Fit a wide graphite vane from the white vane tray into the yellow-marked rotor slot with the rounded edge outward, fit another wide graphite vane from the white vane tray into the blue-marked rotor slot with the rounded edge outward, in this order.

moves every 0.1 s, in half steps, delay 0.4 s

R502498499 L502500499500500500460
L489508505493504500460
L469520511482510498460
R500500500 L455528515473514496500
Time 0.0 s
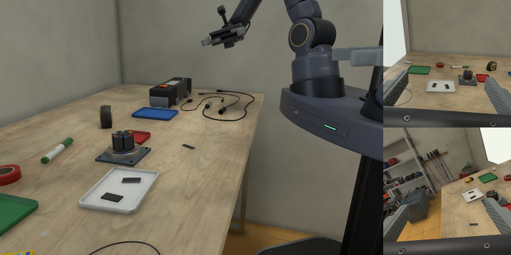C520 R523511496472507404409529529110e575439537 L559512365403507521522504597110e633433363

L451528516468516495500
L453526516468516495460
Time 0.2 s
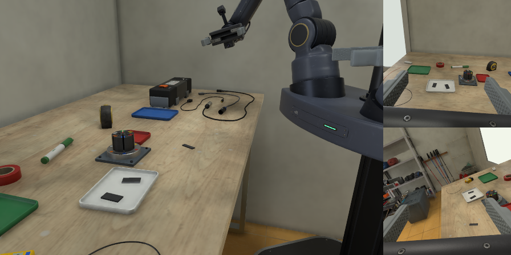C520 R523511496472507404409530529110e576439537 L559512365403507522522505597110e633433363

L456524517468518495460
L458524516469520496461
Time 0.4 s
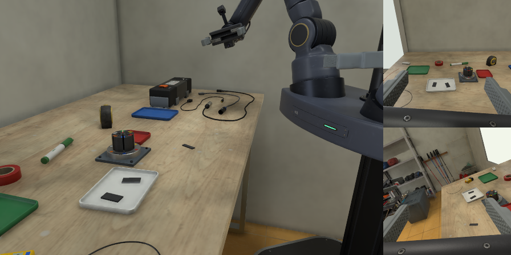C520 R523511496472507404409530529110e576439537 L553516367404511527528516595096e630435359

L459522515467520498500
L459522515468520499500
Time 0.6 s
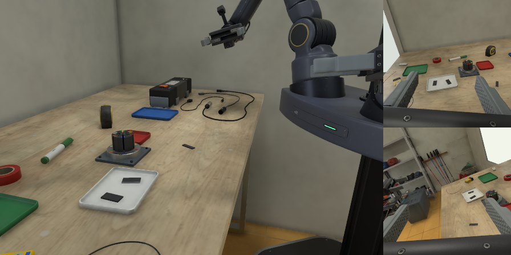C520 R523511496472507404409530529110e575439537 L549518368406515530533524591074e629435358

L459520515468520499500
L461518514469520501500
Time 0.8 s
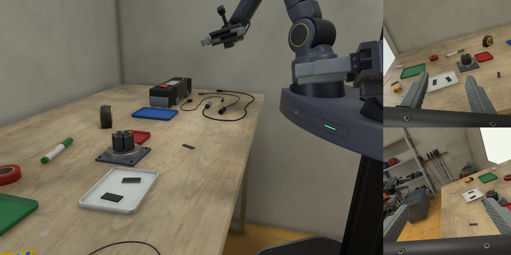C520 R523511496472507404409530529110e575439537 L544521370408521535540534585045e627436356

L462518515469522501500
L464518514469522501500
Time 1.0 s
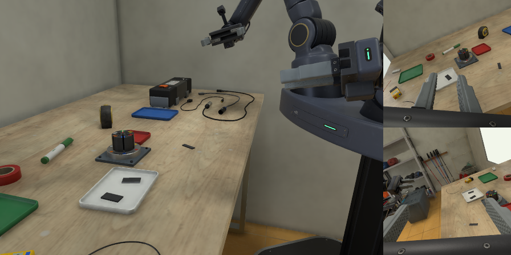C520 R523511496472507404409530529110e575439537 L539524372411525539546544577028e624437354

L463518513472522501500
L463518513471522503500
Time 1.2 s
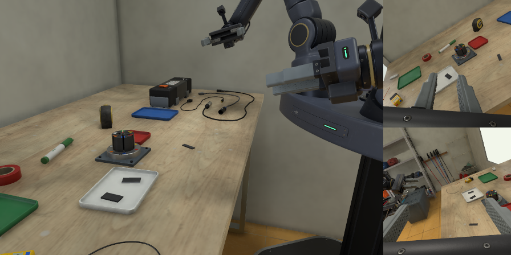C520 R523511496472507404409530529110e575439537 L534526373415530542552552568028e621438353

L463518513471520503500
L463518513470522505500
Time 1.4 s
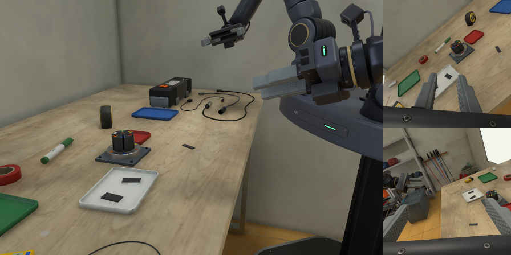C520 R523511496472507404409530529110e576439537 L530528375418535546557560556028e618440351

L463516513470522505500
L463518513470522505500
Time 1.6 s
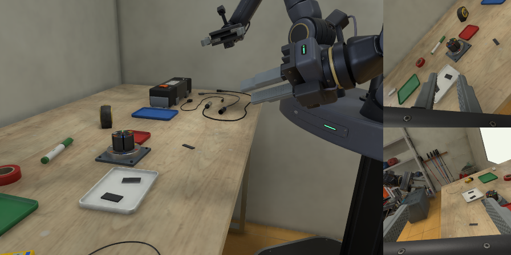C520 R523511496472507404409530529110e575439537 L526530376422539549561566545028e615441350

L463518513470522505500
L462518511471522507500
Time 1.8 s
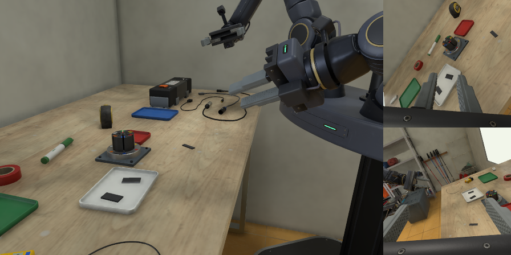C520 R523511496472507404409530529110e576439537 L521532378425544550563571532028e611442350

L463516510471520507500
L463518510468520506500
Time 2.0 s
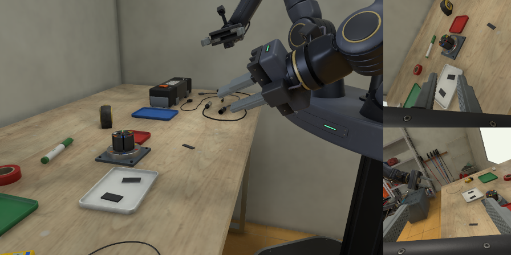C520 R523511496472507404409530529110e576439537 L517534379429548551563575518028e607443349

L465518509468518506500
L465518509469518508500
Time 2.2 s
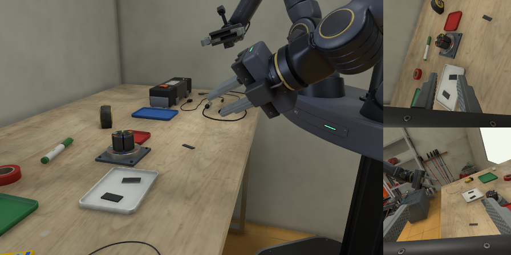C520 R523511496472507404409530529110e575439537 L513536381432552552563578504028e603445349

L463520510469520508500
L465520509468518506500
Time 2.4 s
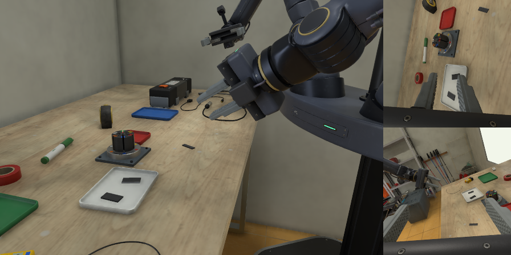C520 R523511496472507404409530529110e576439537 L508539382435556551560579490028e599446350

L467520508468518506500
L467518508468518506500
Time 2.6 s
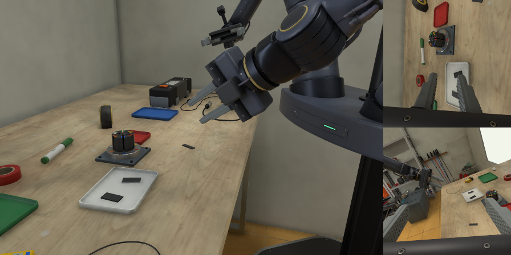C520 R523511496472507404409530529110e576439537 L503541383437561548556579473028e593448351

L467520505467516505500
L468520506467516505500
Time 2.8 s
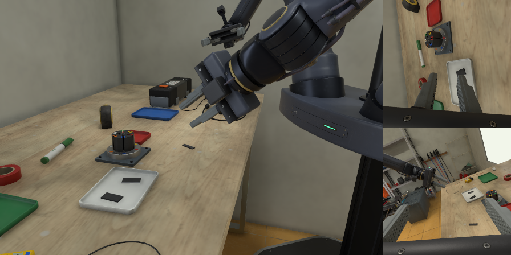C520 R523511496472507404409530529110e576439537 L500543384438564546552577463028e591448352

L470520505467516505500
L471522503466518503500
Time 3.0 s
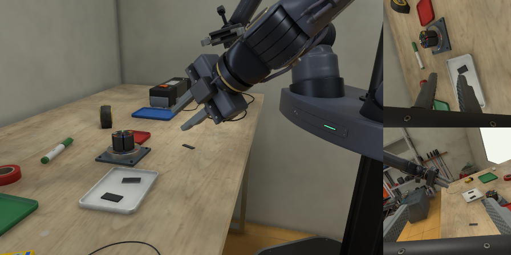C520 R523511496472507404409530529110e576439537 L496545385440568543547573451028e587449355

L472524504468516502500
L472524504467516500500
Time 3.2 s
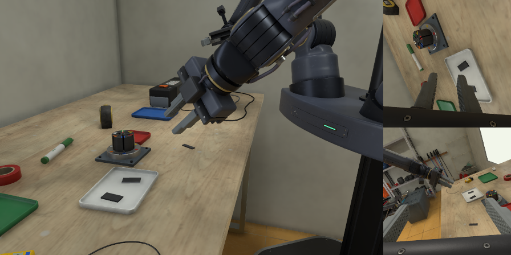C520 R523511496472507404409530529110e576439537 L492548385441572538543567439028e582450358

L472524501467518500500
L472526501467518500500
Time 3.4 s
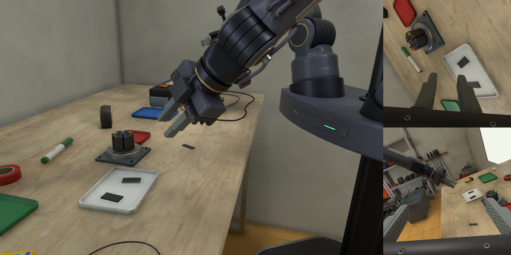C520 R523511496472507404409530529110e576439537 L489550386442575532537559429028e578450362

L475528502466518499500
L475530502467518498500
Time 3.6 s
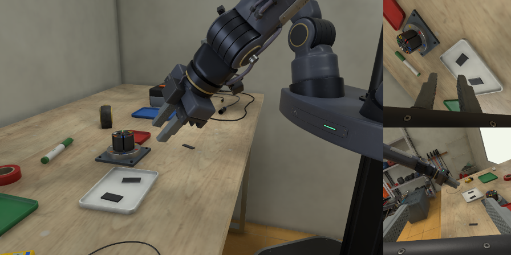C520 R523511496472507404409530529110e576439537 L485553386444578527532551420028e574451368

L477532501467518498500
L478538500469518496500
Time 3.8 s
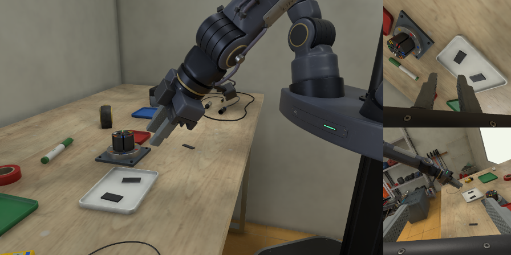C520 R523511496472507404409530529110e576439537 L482556387445581521526540412028e570452374

L480542499468518495500
L482544498475514495500
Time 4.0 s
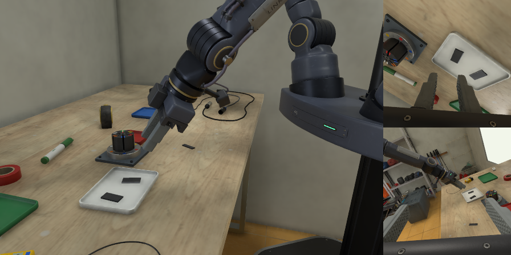C520 R523511496472507404409530529110e576439537 L478560387448584512518525405028e564455384

L486542500484508498500
L493532497
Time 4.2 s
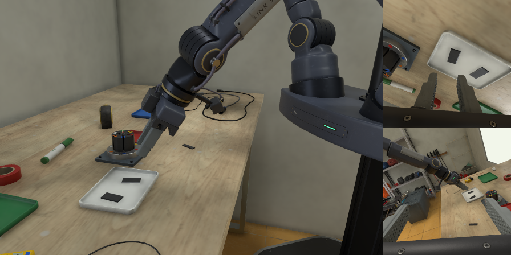C520 R523511496472507404409530529110e576439537 L475564387449586506512513402028e560458391

L499514498
L502500499500500500500
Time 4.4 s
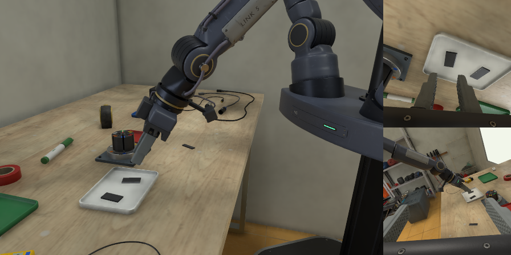C520 R523511496472507404409530529110e576439537 L474568387451587501507505400028e558460395

R504498499
hold
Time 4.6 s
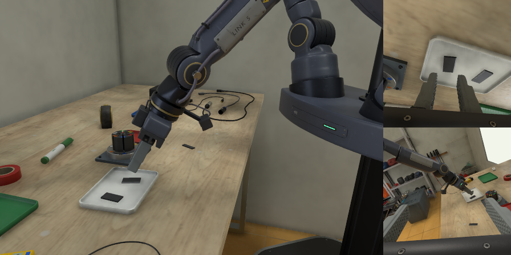C520 R523511496472507404409530529110e576439537 L472573387452588498505500400028e555465398

L502508496
L502524496
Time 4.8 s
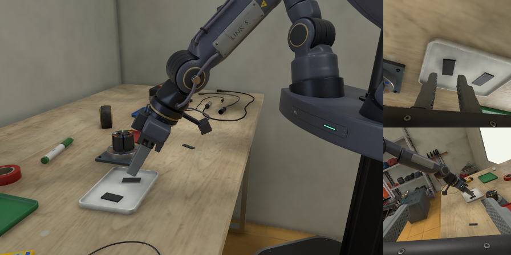C520 R523511496472507404409530529110e576439537 L472574387451587498505500400028e554466398

L501530497503500501500
L502522499
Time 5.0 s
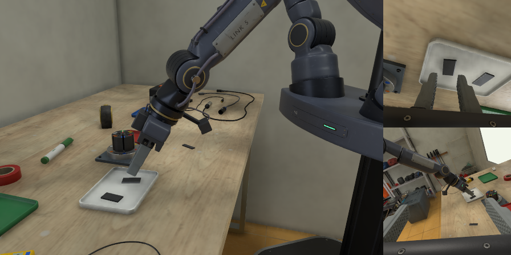C520 R523511496472507404409530529110e576439537 L472574387452588498505500400028e554466399

L503510498
hold
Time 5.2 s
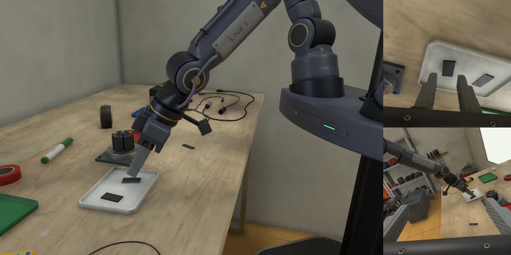C520 R523511496472507404409530529110e576439537 L472575387452588498505500400028e554467399

hold
L502502499500502500497
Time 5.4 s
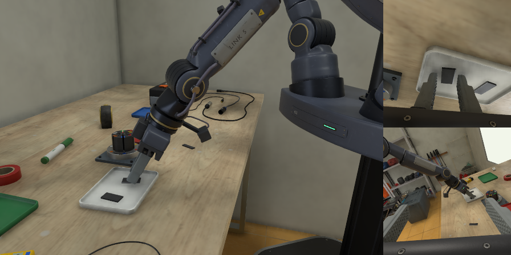C520 R523511496472507404409530529110e576439537 L472579387452588499505501400028e553469397

L502502499500502500496
L502502499500500500500
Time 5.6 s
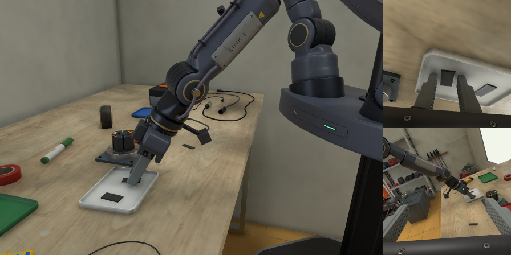C520 R523511496472507404409530529110e576439537 L472579387451587499505501400028e552470396

hold
L503502501500500500497
hold
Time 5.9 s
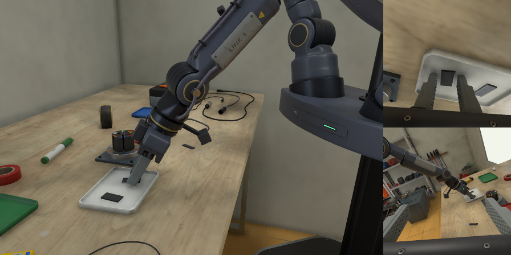C520 R523511496472507404409530529110e576439537 L472579387451587499504501400028e552470396

L504502499500500500497
hold
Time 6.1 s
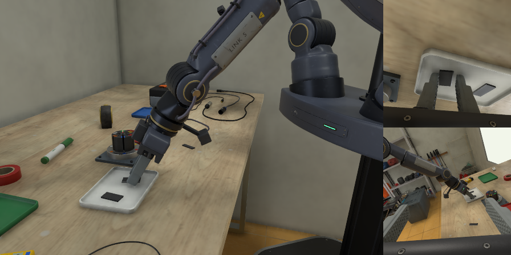C520 R523511496472507404409530529110e576439537 L472579387451587499504501400024e552470396

hold
hold
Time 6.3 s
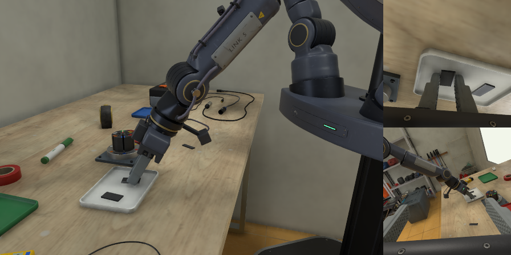C520 R523511496472507404409530529110e576439537 L472579387451587498504501400021e552470396

L486484507502506499500
L465470516502516499500
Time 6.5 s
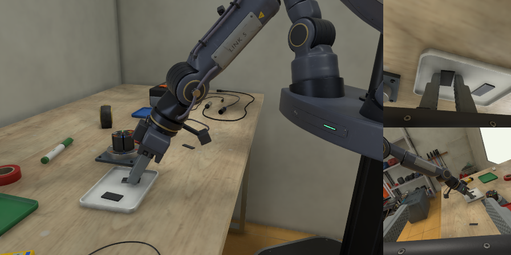C520 R523511496472507404409530529110e576439537 L472579387451587498504500400019e552470396

L441472527500524500500
L428484533498530501500
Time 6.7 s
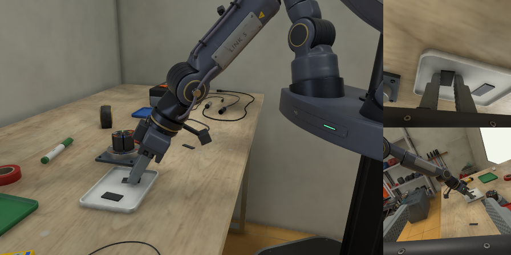C520 R523511496472507404409530529110e576439537 L472579387451587498504500400019e552470396

L438500526498524501500
L458510516500514500500
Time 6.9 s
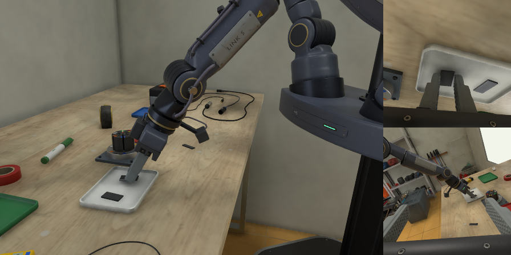C520 R523511496472507404409530529110e576439537 L469577388451587500501501400019e552470396

L481512508501506502500
L497510502
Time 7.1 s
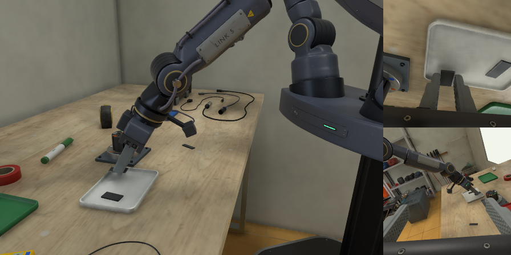C520 R523511496472507404409530529110e576439537 L462575391452588505491501400019e551472396

L503508501
L503508501500500500500
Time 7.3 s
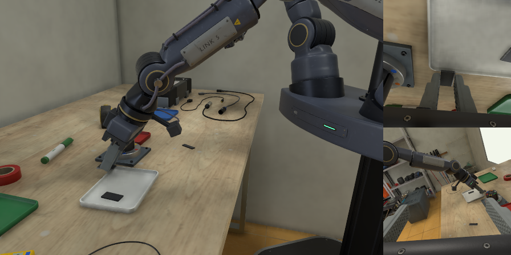C520 R523511496472507404409530529110e576439537 L456576394453588508483500402019e548478395

hold
L502502499
